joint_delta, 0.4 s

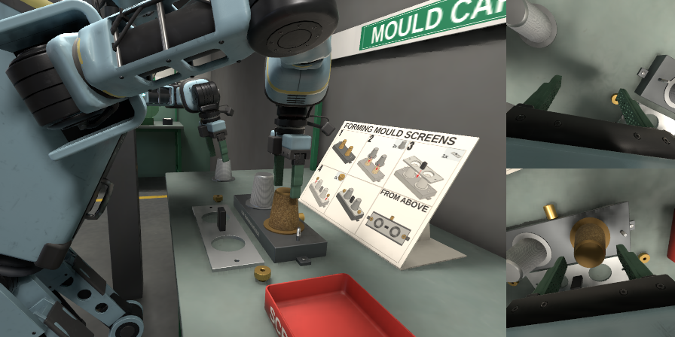R joints -40 142 63 112 104 -72 -112, 464 -172 132, 0 0 -100, 0 -100 0, 82. L joints 114 56 -86 139 77 -94 96, 389 220 130, 23 5 -97, 23 -97 0, 92. Torso joints 412. Base. Camera 187 -752 318, 31 92 -23, 95 -31 4

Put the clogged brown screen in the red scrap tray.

R463506481500460535513500 L490682518490467539353500 T501 B500500500
